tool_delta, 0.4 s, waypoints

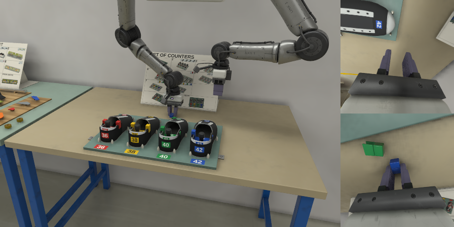R 22 523 1229, 0 100 0, -97 0 26, 18. L 216 362 1100, 0 100 1, 25 -1 97, 30. Base. Camera 538, 1 39 92, 100 -2 0

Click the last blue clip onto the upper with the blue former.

R500500497500500499482 L500500500 B500500500
